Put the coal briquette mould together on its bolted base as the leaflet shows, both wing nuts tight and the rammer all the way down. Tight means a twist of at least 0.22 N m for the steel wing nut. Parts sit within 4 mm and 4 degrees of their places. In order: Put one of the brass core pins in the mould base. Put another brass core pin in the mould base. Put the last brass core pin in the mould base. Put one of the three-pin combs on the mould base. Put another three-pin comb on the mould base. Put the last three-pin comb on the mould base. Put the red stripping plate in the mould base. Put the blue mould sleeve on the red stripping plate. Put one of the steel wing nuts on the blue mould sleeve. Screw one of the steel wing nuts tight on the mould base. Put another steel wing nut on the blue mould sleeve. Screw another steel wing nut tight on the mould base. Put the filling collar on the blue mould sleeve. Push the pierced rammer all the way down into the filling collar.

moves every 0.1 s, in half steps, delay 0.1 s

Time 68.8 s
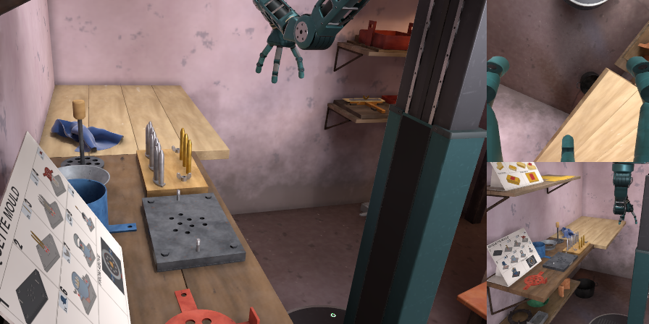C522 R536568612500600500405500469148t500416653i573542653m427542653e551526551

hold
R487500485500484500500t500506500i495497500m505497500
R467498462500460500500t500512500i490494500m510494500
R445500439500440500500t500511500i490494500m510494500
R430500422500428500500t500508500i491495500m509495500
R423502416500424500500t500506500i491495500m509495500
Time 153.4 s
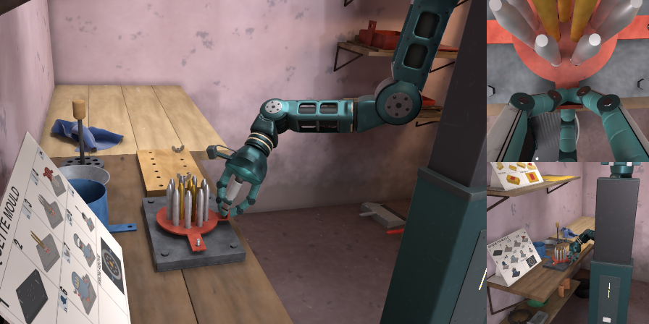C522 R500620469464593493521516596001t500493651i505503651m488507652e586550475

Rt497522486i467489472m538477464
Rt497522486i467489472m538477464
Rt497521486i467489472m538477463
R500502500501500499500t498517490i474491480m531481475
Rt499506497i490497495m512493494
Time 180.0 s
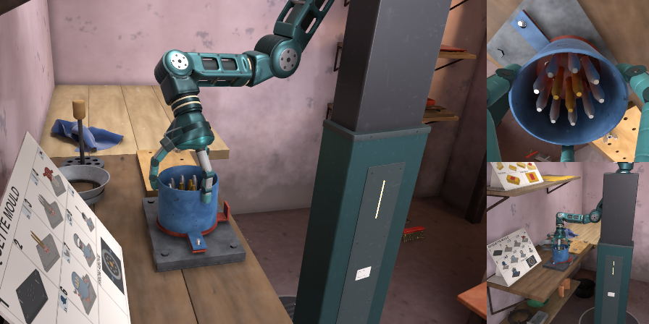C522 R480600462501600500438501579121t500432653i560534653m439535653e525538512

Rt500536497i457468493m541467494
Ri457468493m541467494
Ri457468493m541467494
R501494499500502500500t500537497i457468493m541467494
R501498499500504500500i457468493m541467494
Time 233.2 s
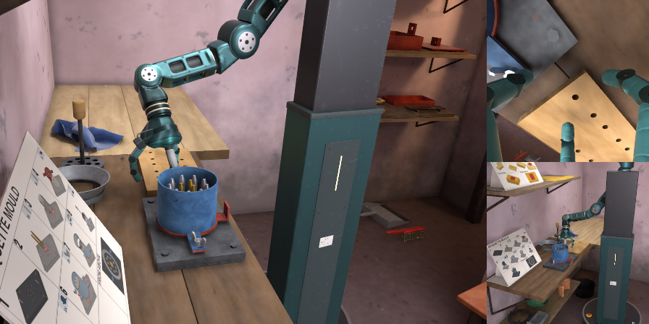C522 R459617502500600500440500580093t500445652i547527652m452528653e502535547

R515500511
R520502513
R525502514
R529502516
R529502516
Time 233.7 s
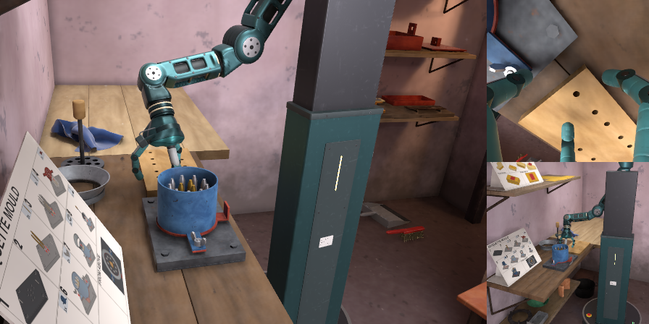C522 R459617503498600500442499581094t500444652i547527652m452528653e506538549

hold
hold
R509502505500496497500t500498500i503501500m498501500
R493496496500500500500t500491500i507504500m493504500
R490470496t500484500i512507500m488507500
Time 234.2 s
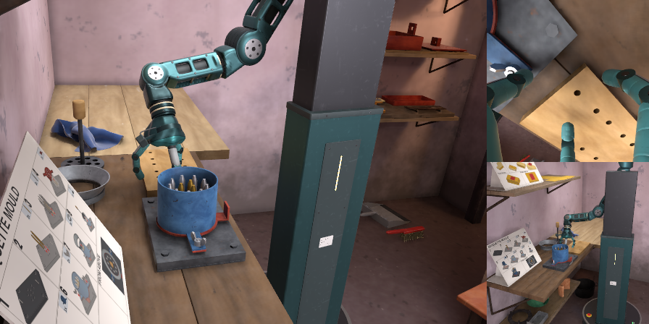C522 R459617503498600500444499583096t500444652i549528652m451528653e505537548

R491444495499500501500t500479499i514508500m486508500
R483432492500514500500t500484500i515509500m485509500
R473426491500528497500t500489501i514508500m486508500
R466424493499536499500t500494501
R464424494500538500500t500495500
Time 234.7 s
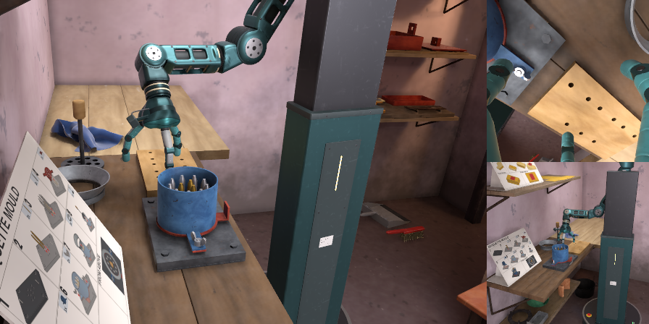C522 R454599501498600499459500591148t500417653i572542652m428542653e506538549

R463426496500538500500t500498499
R459430495499536499500
R452436494499536499500t500501500
R444438493500538500500
R440442494500538500500
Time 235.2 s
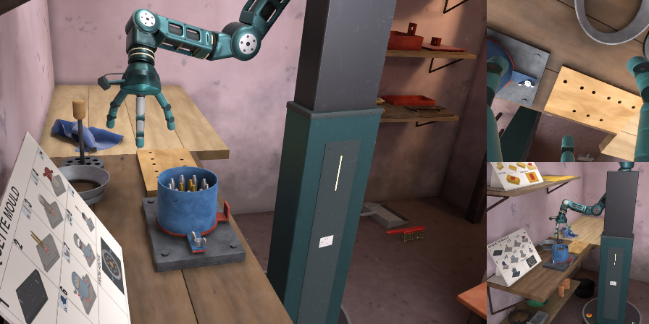C522 R443583500499600499488501599148t500416652i573542652m427542653e499534547

R439446496500536500500
R439448496500536500500
R436446496500538500500
R436448499500538500500
R439452498500534500500
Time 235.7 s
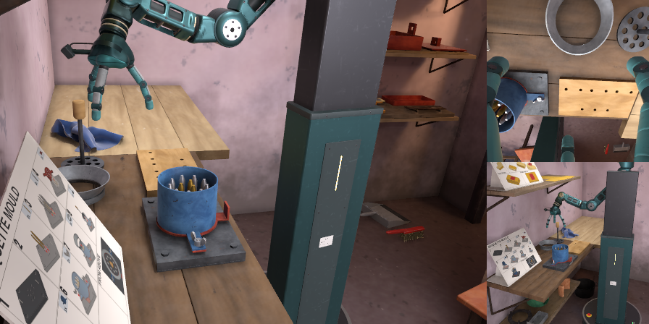C522 R425567499499600500526500597148t500416653i573542652m427542653e488524544

R457466496500528500500
R476478497500520500500
R491490498501510501500
R499494499500504503500
hold
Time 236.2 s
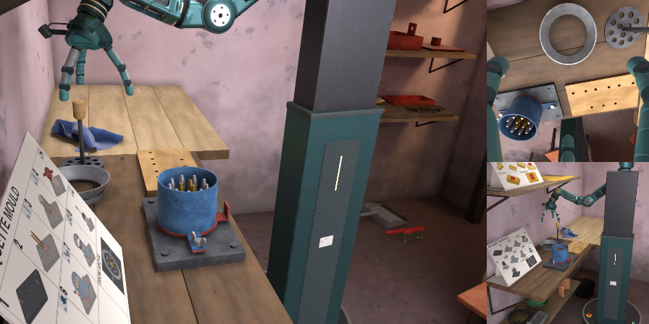C522 R419562499500600500541500591148t500416653i573542652m427542653e485519542

hold
R500502500
R500508500
R500516500e499514499
R500526500e499528499
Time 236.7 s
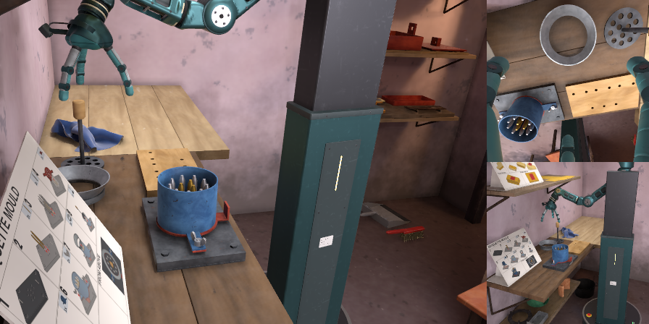C522 R419563498499600500541501591148t500416653i573542652m427542653e485521542

R500536500e499538499
R500544500e500542500
R500552500e501544501
R500548500e500542500
R500542500e500542500
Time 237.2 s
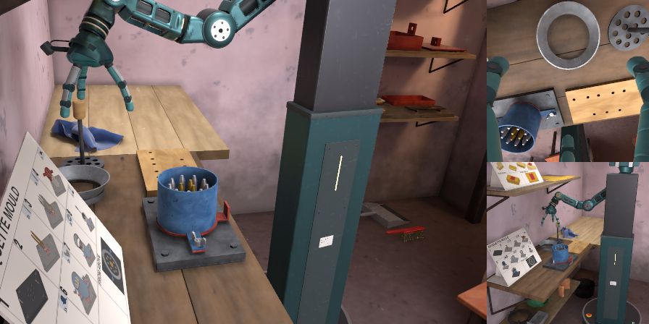C522 R419575498499600500541500591148t500416653i573542652m427542653e485531542

R501540501e500542500
R501542501e500542500
R500540500e500540500
R500542500e500540500
R500540500e500540500
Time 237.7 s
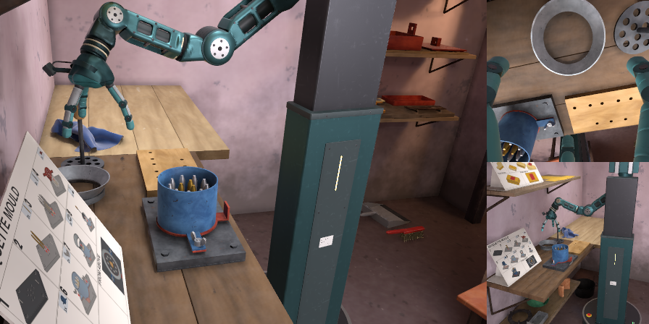C522 R419585498499600500541501591148t500416653i573542652m427542653e485542542

R500538500e500540500
R500538500e500540500
R500538500e500540500
R501540501e500540500
R501538501e500540500
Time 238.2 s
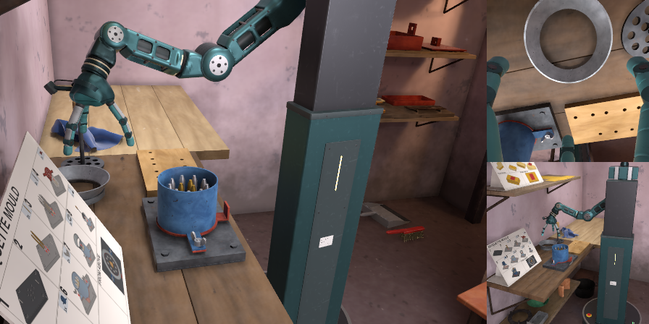C522 R419595498499600500541501591148t500416653i573542652m427542653e485553542

R500538500e500540500
R500540500e499540499
R500538500e499540499
R500540500e500542500
R500538500e499542499
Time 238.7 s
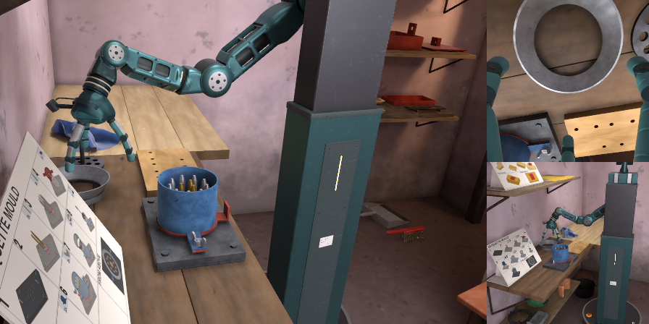C522 R419606499499600500541501591148t500416653i573542652m427542653e485564542

R500532500e499540499
R500520500e499528499
hold
hold
hold
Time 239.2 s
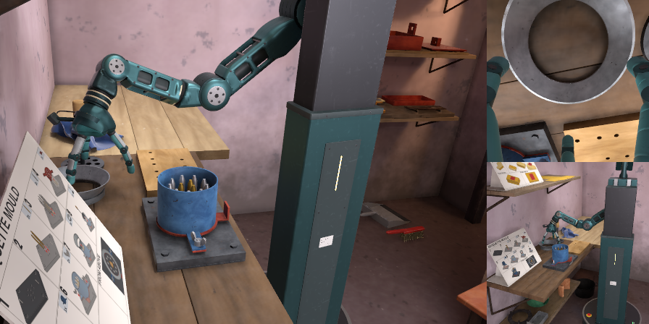C522 R419612499499600500541501591148t500416653i573542652m427542653e485569542

hold
R486502492500506500500
R470500486500516500500
R470498491499524499500
R477500501499528499500
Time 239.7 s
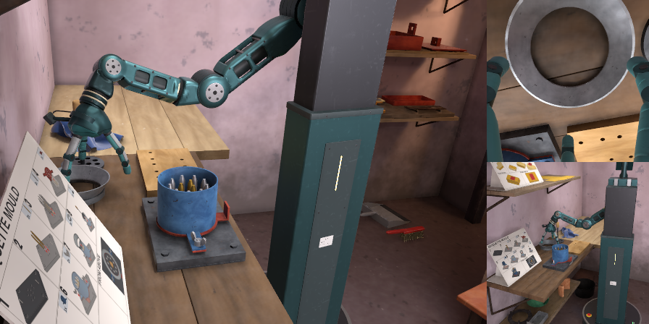C522 R415612497499600500548500588148t500416653i573542652m427542653e482565540

R472502504500528500500
R463504502500526500500
R463508499500522500500
R470512500500516500500
R484508499
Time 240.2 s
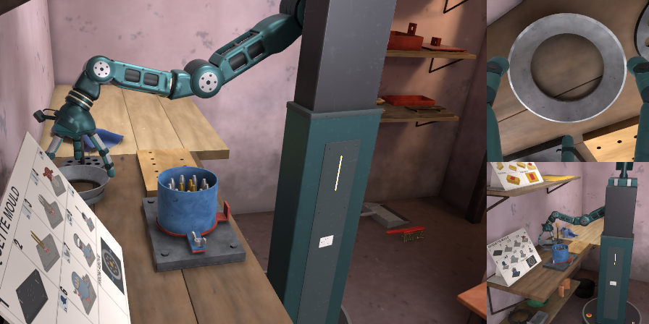C522 R406613497501600500567500574148t500416653i573542652m427542653e477558539

hold
hold
hold
hold
Rt500496498i504502498m497502498
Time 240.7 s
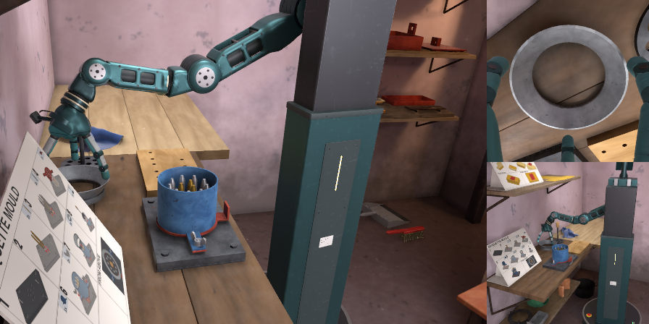C522 R406614497500600500568500574148t500416653i573542652m427542653e477557538

Rt500488493i511506494m489506493
Rt500481487i517510489m483510488
Rt500481486i517510487m482510487
Rt500488490i512507490m488507490
hold
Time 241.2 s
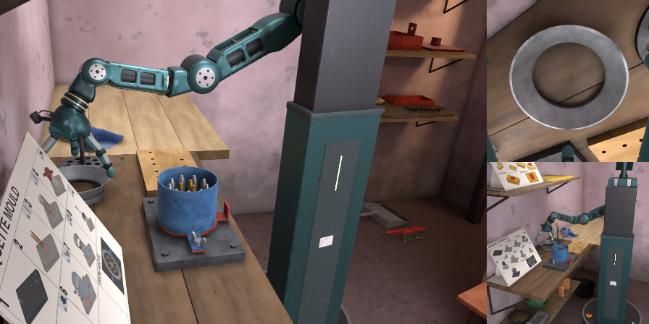C522 R406614497500600500567500574148t500395638i591552641m409552641e477558538

hold
hold
R501514501501500501500t500505505i497498502m503498502
R501528501t500511509i492495505m508495505
R503536500t500513510i489494508m511494508
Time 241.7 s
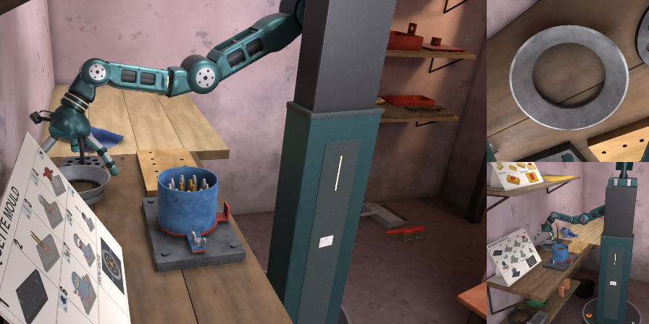C522 R406616497500600500567500574148t500395639i593554638m408553639e478558538

R501534501500502500500t500512509i490494508m510494508
R501528501t500510506i491495507m510494507
R500520500t500510506i489493508m511493508
R500510500t500503501i488493505m511494505
Rt500498498i496497502m504498502
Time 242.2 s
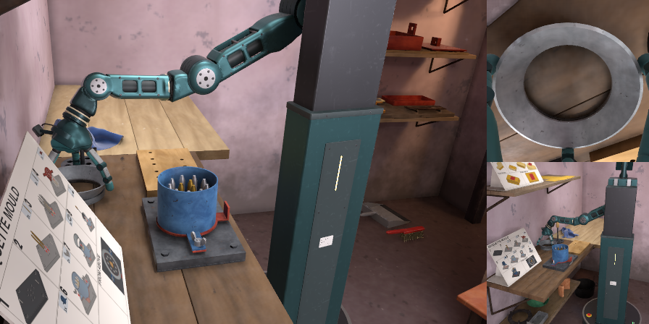C522 R406622497500600500568500573148t500410650i579546649m421546649e477558538

Rt500505501i488493505m512493505
Rt500514504i480488507m520488507
Rt500516505i476486508m523486508
hold
R500502500m522486507
R500496500m522486507e500494500
R500482500m522486507e500480500
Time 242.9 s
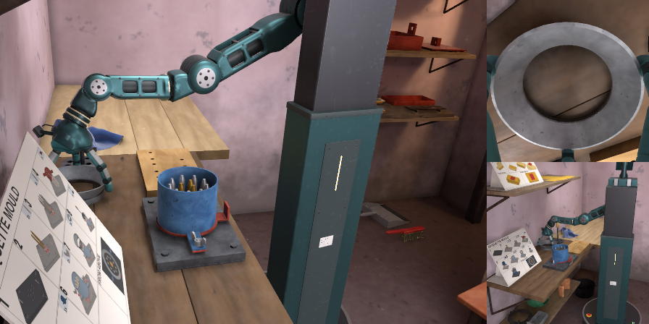C522 R406622498500600501568499573148t500411649i577545649m423545649e477557538

R499464499e500464500
R500446500e500458500
R500436500t500515505i478487507m521487507e501456501
R501444501i478487507m521486507e500458500
R500450500i478487507m521486507e500456500
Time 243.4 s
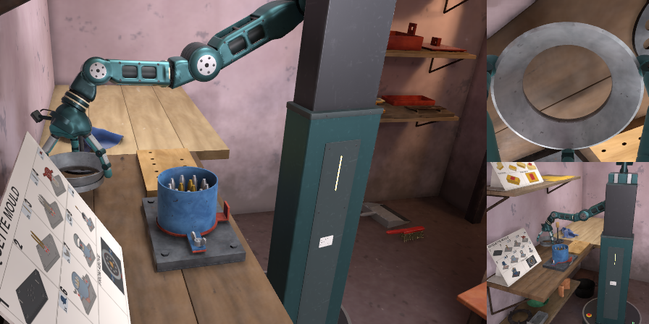C522 R406610497500600500568500573148t500411649i577545649m423545649e478547538

R500456500i479487507m521486507e500456500
R500454500i479487507m521486507e500456500
R500454500t500516505i479487507m520486507e500456500
R501456501i479487507m520486507e500458500
R501456501i479487507m520486507e500456500
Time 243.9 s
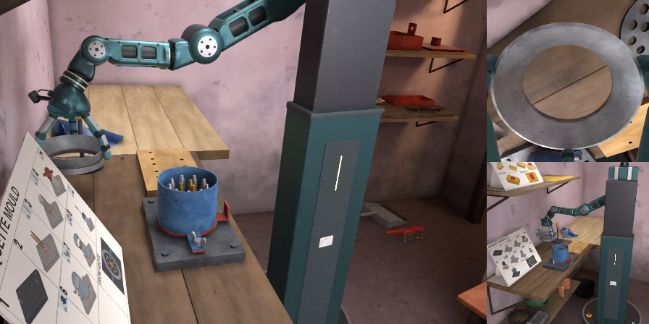C522 R406599497500600500568500573148t500411649i577545649m423545649e478536538

R500460500t500515505i479486507m520486507e499454499
R500472500i479486507m520486507e499458499
R500486500i479486507m520486507
Rt500516505i480486507m520485507
Ri480486507m520485507
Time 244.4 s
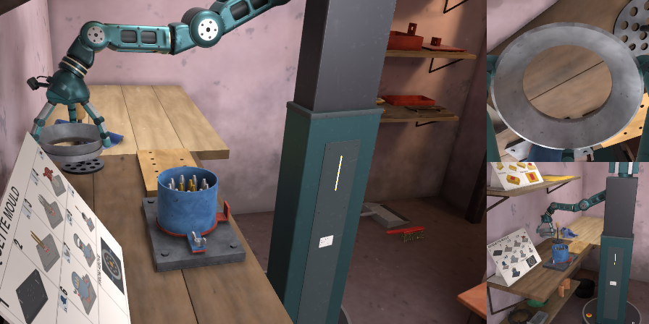C522 R406593497500600500568500573148t500411649i577545649m423545649e477528538

Ri480486507m520485507
Ri480486507m520485507
R506496497500498500500i480486507m520485507
R529492486500494500500i480486507m519485507
R560488473500488500500i480486507m519485507
R585488464500484500500i480486507m519485507
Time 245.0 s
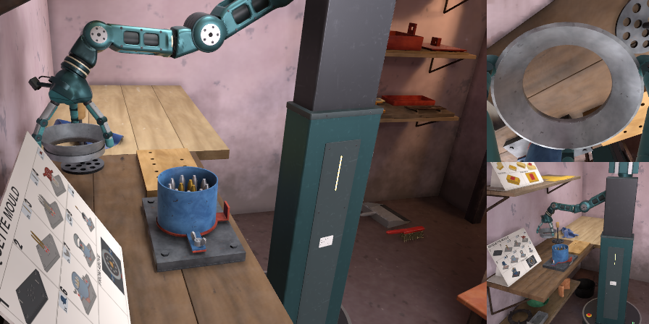C522 R412592495500600500565500576148t500411649i577545649m423545649e482535538

R599488457500480500500i480486507m519485507
R604488454500480500500i480486507m519485507
R603486456501480499500i481486507m519484507
R599476457501480499500i481486507m519484507
R596468458500478497500t499517505i481486507m519484507
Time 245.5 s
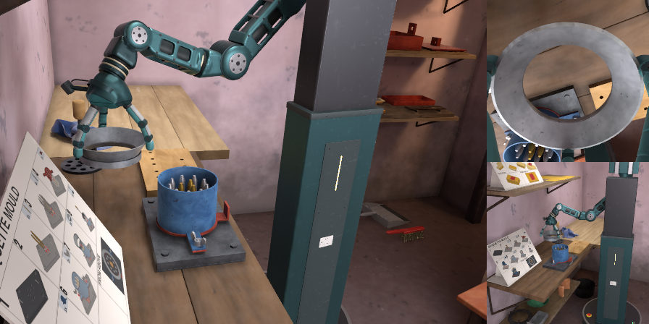C522 R437588483499600500550500586148t500411649i577545649m423545649e498548536

R597468456500478497500i481486507m519484507
R600476453500478497500i481486507m519484507
R603488453501478499500t499516505i481486507m519484507
R600498453500480500500t499516505i481486507m519484507
R599504455500480500500t499517505i481486507m518484507
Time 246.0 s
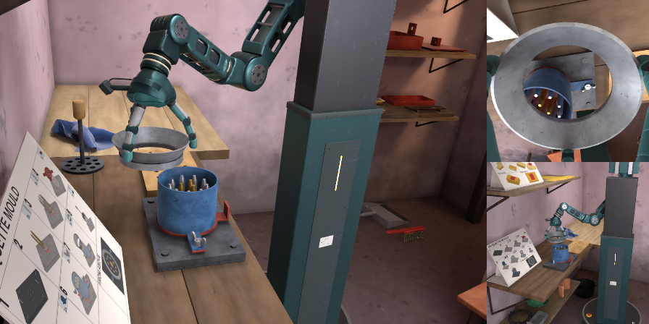C522 R466584470499600500531500595148t500411649i577545649m423545649e510553532

R594504456500482497500t499517505i481486507m518484507
R573506464500486497500t499517505i481486507m518484507
R549510477499490499500t499517505i481486507m518484507
R524508489t499517505i481486507m518483507
R508502497500498500500t499517505i481486507m518483507
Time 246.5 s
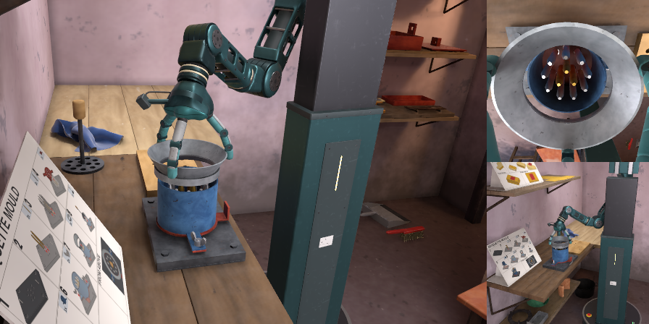C522 R480586463500600500521500598148t500411649i577545649m423545649e517555530

Rt499517505i482486507m518483507
Rt499517505i482486507m518483507
Rt499517505i482486507m518483507
R499502501t499517505i482486507m518483507
R499506501t499517505i482486507m518483507
R499510501t499517506i482486507m518483507
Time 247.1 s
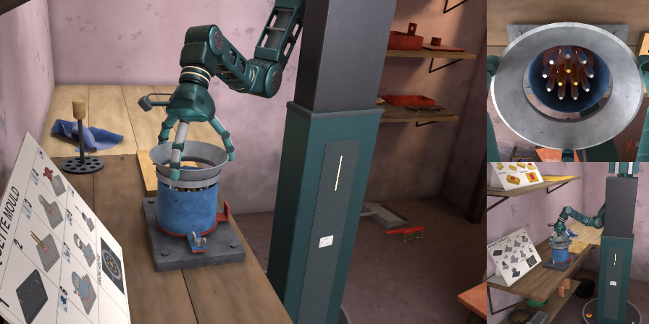C522 R480587463500600500521500598148t500412649i577545649m423545649e517555530

R499510501t499517506i482486507m518483507
R499510501t499517506i482486507m518483507
R501508501t499518505i482486507m517483507
R501508501t499518505i482486507m517483507
R500510500t499518505i483486507m517483507
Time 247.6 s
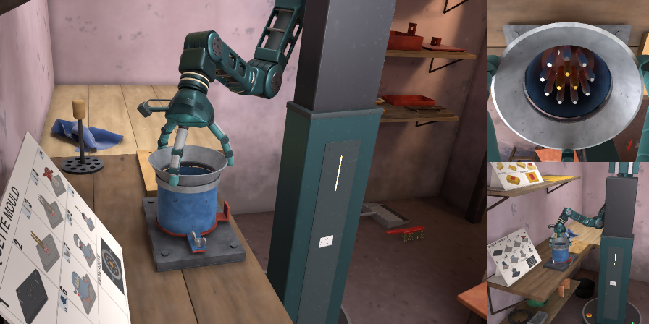C522 R480590463500600500521500598148t500411649i577545649m423545649e518556531

R500510500t499518505i483486507m517483507
R500510500i483486507m517483507
R501508501t499518506i482486507m517483507
R501508501t499518506i483486507m517483507
Rt499518506i483486507m517483507
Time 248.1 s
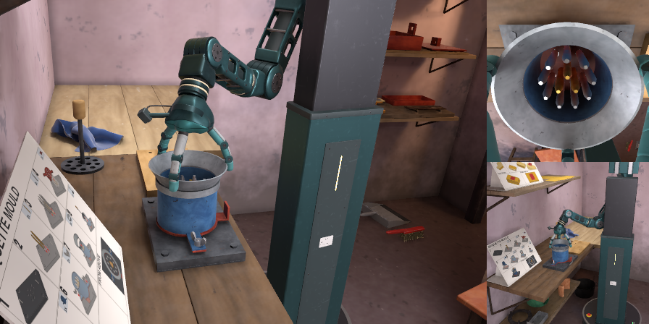C522 R479593463500600500521500598148t500411649i578545649m423545649e518557532

Rt499518506i483486507m517483507
Rt499518506i483486507m517483507
Rt499518506i483486507m517483507
R500504500t499514505i487490506m513488506
R500506500t500505501i496497502m504496502
Rt500499500i501500500m499500500
Rt500499499i501500499m499500499
R500500500t500498499i501500499m499500499
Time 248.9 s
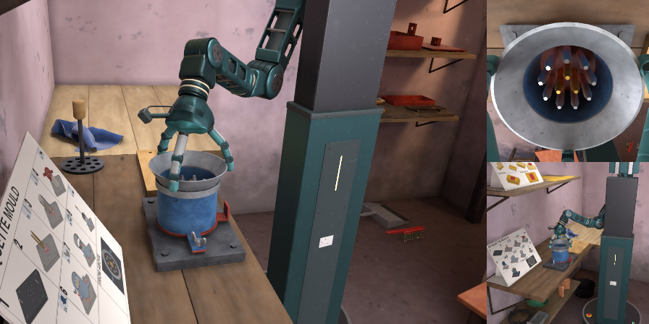C522 R479593463500600500521500598148t500409648i580546648m420546648e518557532

R500480500t500498499i501501499m499501499
R500458500t500494495i504503496m495503496
R500450500t500490493i507504494m492504494
R501458501t500492495m494503496
R500474500t500496498
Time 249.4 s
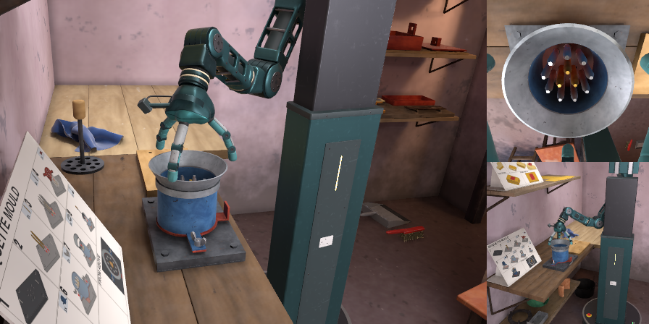C522 R480585463500600500521500598148t500401642i585549643m415549643e517555530

Ri502501499m499501499
hold
hold
R477494517500506500500t500504503i498499502m502499502
R451488536500514500500t500510507i493496506m507496506
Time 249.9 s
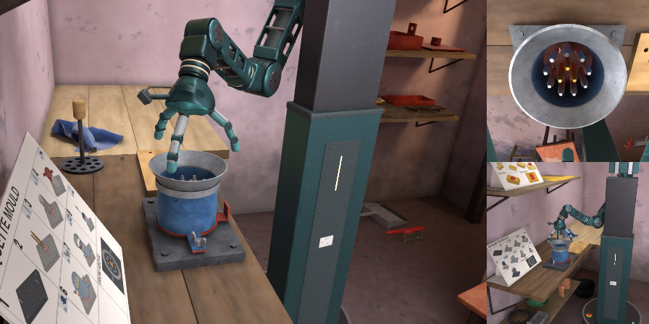C522 R479583463500600500521500598148t500399641i588551641m413550642e516555530

R429486554500520500500t500512508i489494508m510494508
R419486562500522500500t500511507i489494508m511494508
R415488566500522500500t500509505i490494506m511494506
R417488567500522500500t500507503i490494504m510494504
R420490570500524500500t500506501i491495502m509495502
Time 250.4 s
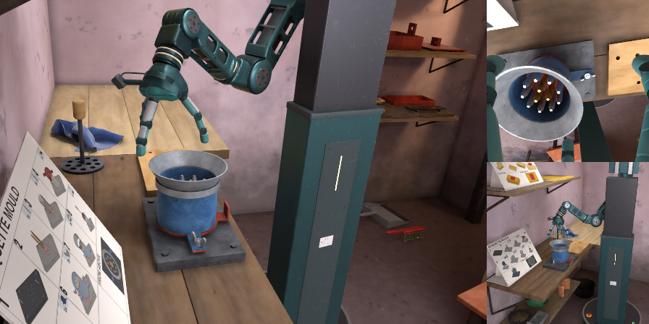C522 R458579480500600500541500591148t500416652i572542652m428541652e507554536

R422492573500524500500t500506500i491495500m510494500
R423496576500524500500t500506500i490494500m510494500
R423496576501522501500t500507500i490494500m509495500
R423494576501522501500t500509500i490494500m510494500
R424494574501522501500t500509500i490494500m510494500
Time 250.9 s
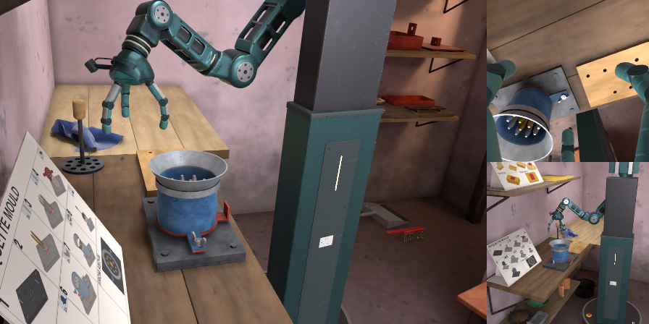C522 R439578498500600500557500582122t500426653i558534652m442533653e498551543

R424494574500524500500t500508500i490494500m510494500
R424494577500524500500t500508500i490494500m510494500
R424494577501522501500t500508500i490494500m510494500
R424494577501522501500t500509500i490494500m510494500
R424494574501524501500t500509500i490494500m510494500
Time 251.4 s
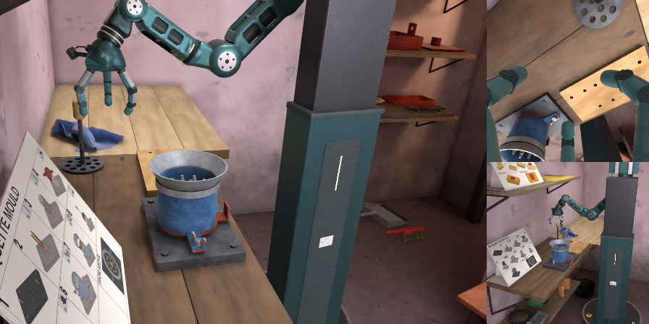C522 R417576520501600500575499566085t500442653i541524652m459523653e487546551

R422494573499524501500t500510500i490494500m511494500
R424494571499522501500t500509500i491495500m505497500
R427494568501520501500t500511500i496497500m505497500
R440498554501516501500t500512500i497498500
R458502537501512501500t500512500i498499500m503498500
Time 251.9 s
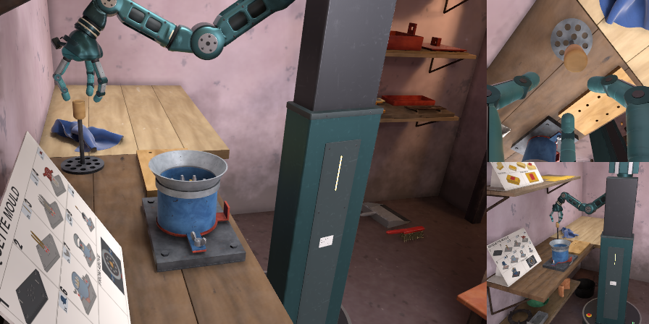C522 R400575537501600500585499552060t500456653i531518652m469518653e476535558

R481504518t500504499i493496499m507496498
R495500506500502503500t500502500i499500500m501500500
Rt500502500
Rt500503500
R501504499t500503500i498499500m502499500
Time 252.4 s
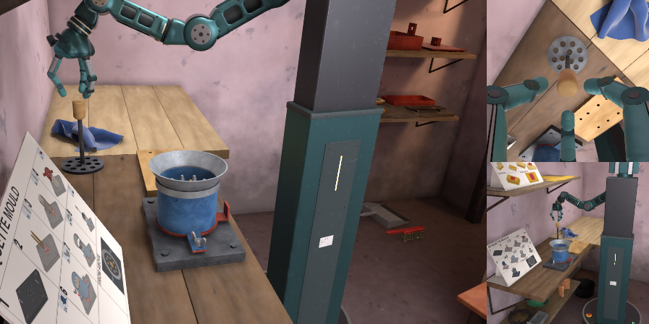C522 R396576540500600500587500548050t500466653i528516652m472516653e475533559

R500518497t500505500i496498500m505497500
R500532497t500505500
R500542497t500505500i496498500m505497500
R501548499t500505500i496498500m505497500
R501546499t500505500i496498500m505497500
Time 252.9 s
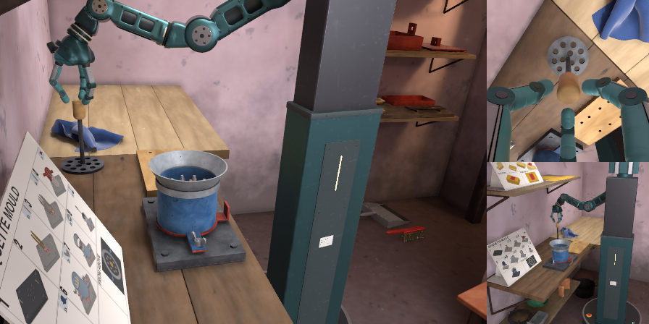C522 R396583540500600500587500549038t500472653i524514652m477513653e476535559

R500540500t500505500i496498500m505497500
R500528500t500505500i496498500m505497500
R501520501t500505500i500500499m500500499
Rt500501499i498499499m503498498
R500506500t500510495i486492493m516491492
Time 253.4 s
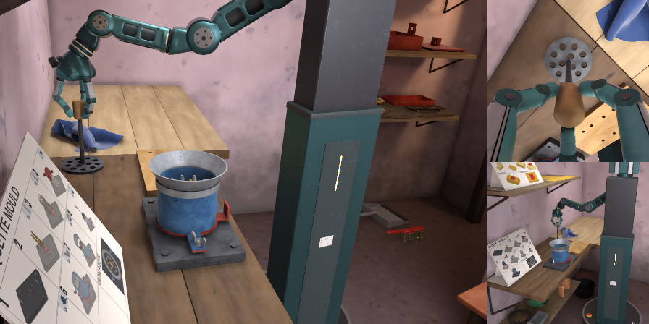C522 R396591540500600500587500549029t500478653i521512652m481511653e476536559

Rt500520489i474485485m527485484
Rt500526485i467481478m533481476
Rt500525486m532482477
hold
R501496501
R508476500500498500500
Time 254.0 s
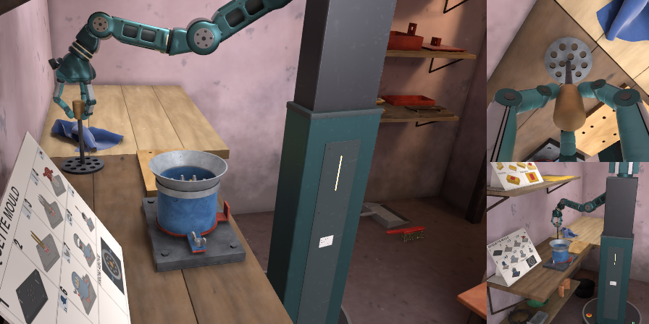C522 R396591540500600500587500549025t500480651i519511652m483510652e477536559

R522452496500494500500
R553436486500484500500
R587432482500476500500
R602436480500472500500
R604440481500470500500
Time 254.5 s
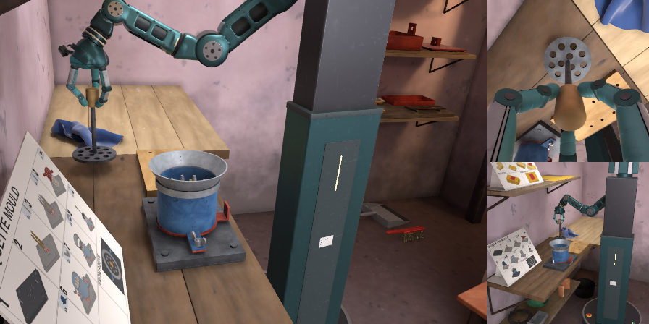C522 R412578537500600500579500561025t500480651i520511652m483510652e486546559

R601444481501470499500
R601444481500470497500
R601444479500472497500
R599444472499472499500
R590444458499472501500
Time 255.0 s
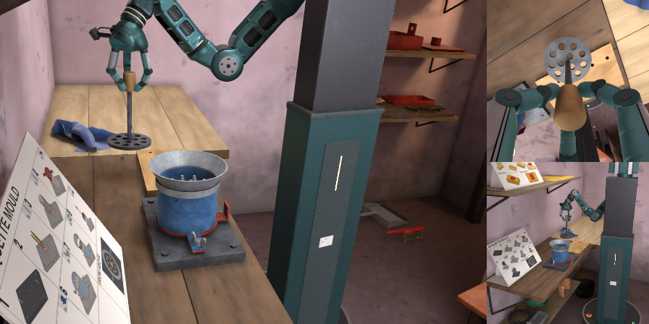C522 R438565531499600500561501579025t500480651i520511652m483510652e495553557

R580442443495472506500
R563442425489474509500
R551442414486476509500
R547444407488478508500
R548450406489478506500
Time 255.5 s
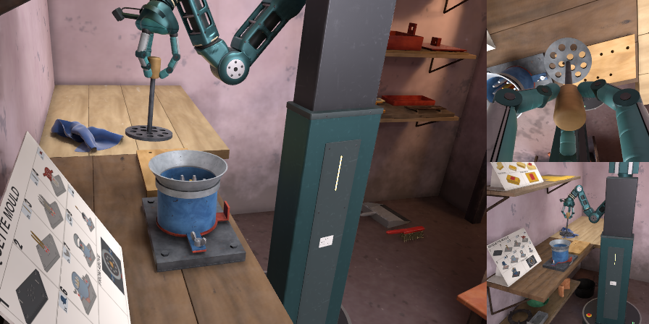C522 R455550509492599490539512591025t500480651i520511652m483510652e496552547

R551456406490476505500
R554462406493474502500
R558472404497472500500
R560482405503470497500i468482478m532483478
R556496410508468497500
